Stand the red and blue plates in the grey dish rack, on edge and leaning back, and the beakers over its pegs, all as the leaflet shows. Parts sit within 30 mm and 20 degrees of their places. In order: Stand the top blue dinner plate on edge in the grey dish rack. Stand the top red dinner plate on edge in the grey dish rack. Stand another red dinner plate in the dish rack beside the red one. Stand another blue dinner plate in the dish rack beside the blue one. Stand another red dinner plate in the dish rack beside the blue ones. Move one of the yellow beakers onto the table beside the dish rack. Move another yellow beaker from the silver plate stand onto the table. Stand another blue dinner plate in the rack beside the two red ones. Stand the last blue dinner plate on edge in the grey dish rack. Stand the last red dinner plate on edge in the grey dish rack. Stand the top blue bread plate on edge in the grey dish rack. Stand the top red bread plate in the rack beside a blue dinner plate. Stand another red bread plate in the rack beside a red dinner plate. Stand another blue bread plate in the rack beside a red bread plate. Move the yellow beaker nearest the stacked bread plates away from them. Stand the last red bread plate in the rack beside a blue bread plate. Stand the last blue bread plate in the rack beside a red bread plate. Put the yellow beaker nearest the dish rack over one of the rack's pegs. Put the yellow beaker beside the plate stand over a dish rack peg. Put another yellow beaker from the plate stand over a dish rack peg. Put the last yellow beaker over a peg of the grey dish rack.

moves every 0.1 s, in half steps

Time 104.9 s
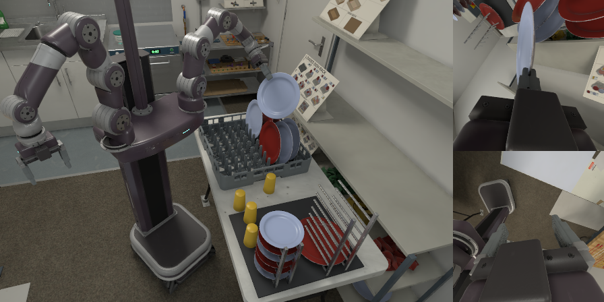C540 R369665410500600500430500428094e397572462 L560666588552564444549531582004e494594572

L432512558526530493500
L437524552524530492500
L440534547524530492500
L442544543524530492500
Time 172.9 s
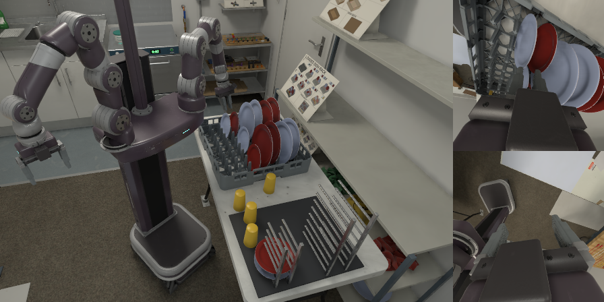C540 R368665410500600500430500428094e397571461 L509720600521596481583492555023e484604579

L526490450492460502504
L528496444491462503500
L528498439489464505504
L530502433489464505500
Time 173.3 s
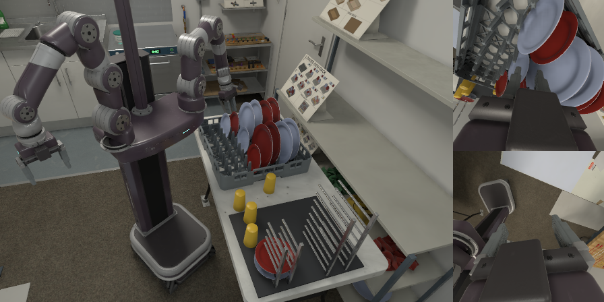C540 R368665410500600500430500428094e397571461 L515719589524595482564498577031e487601573

L529504431488464507504
L529506428488464507500
L527506427487464508503
L524506425487464508500
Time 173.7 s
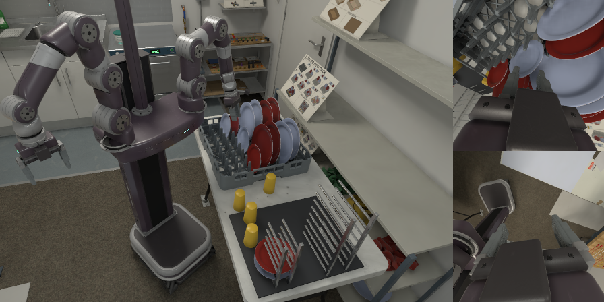C540 R369665410500600500430500428094e397571461 L521720576524595481545506589038e492600567

L522506423486464510504
L522506423486466510500
L522506423488466511504
L521506421488464511500
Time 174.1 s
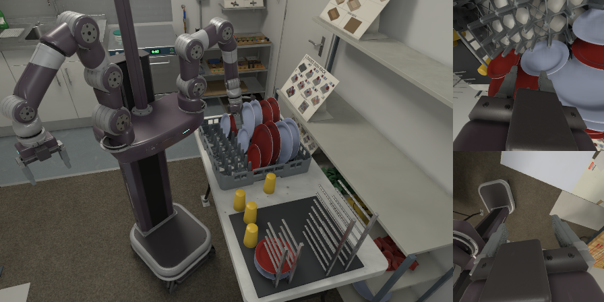C540 R369665410500600500430500428094e397571461 L526722558521595478517518597046e498600559

L520506420487464508504
L517506420487466508500
L514504421486466510504
L515504419486466510500
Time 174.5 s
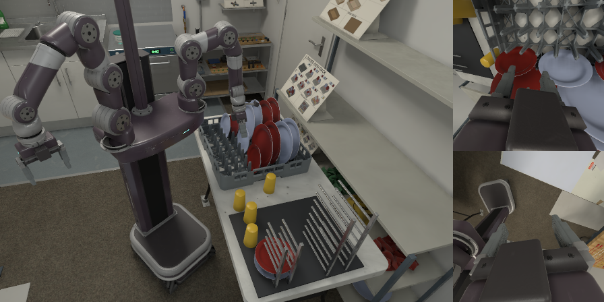C540 R369665409500600500430500428094e397571461 L529723544520595476493526596054e502601550

L514504418486464510504
L514504418487464508500
L511504418487464508504
L509504417487466508500
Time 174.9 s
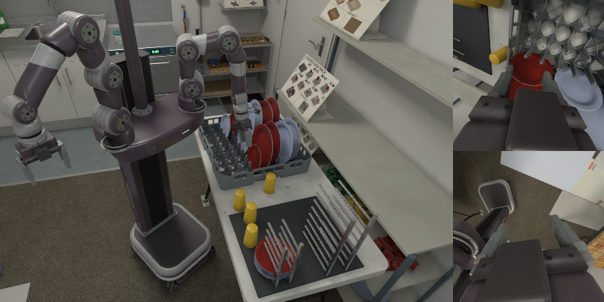C540 R369665409500600500430500428094e397571461 L532724525520594473463533587062e505602539

L508504416486466510504
L506504418487464508500
L506504418487464508504
L505504417487464508500
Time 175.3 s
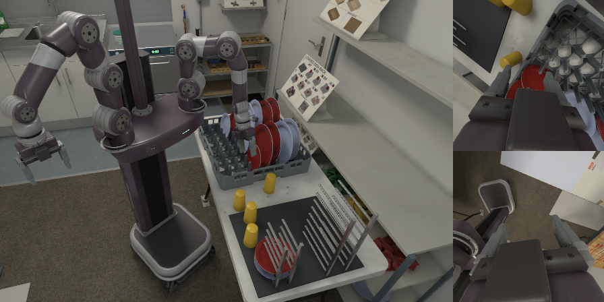C540 R369665409500600500430500428094e397571461 L534725508521593471440536572070e505604528

L504504418486464507500
L502504417486464507500
L499504418486466507500
L499502418486466507500
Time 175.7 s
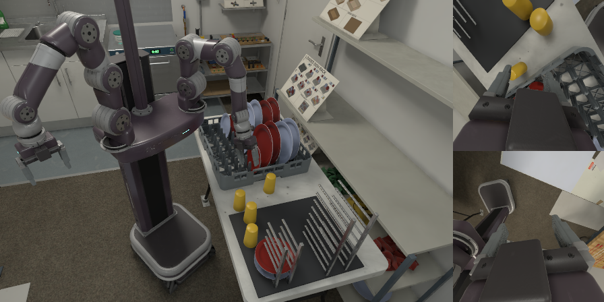C540 R369665409500600500430500428094e397571461 L534727490523592468422537550070e504607518

L496502418486464507500
L495504420487464508500
L494504419486464507500
Re498500499 L493504421486466507500e474520463
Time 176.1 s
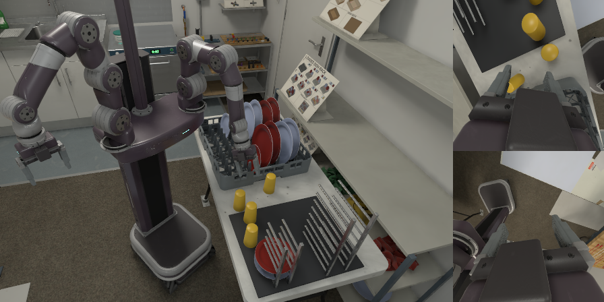C540 R369665409500600500430500428094e397571461 L533728474527590467410536524070e500610508

L491502420486466507500
L490502421484466509500
L489504423483466508500
L490506424483466508500
